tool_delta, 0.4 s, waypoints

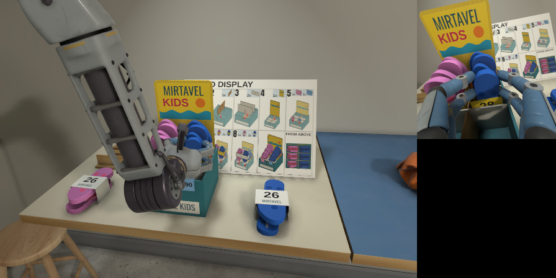R -53 319 659, 20 18 96, 96 14 -23, 39, tips 18 -28 146, 18 27 146, -18 31 145, -18 -28 146. Base. Camera 475, -2 41 91, 100 4 0

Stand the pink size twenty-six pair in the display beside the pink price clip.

R500500500500500500526t500488501i500513501m500511501r500488501 B500500500
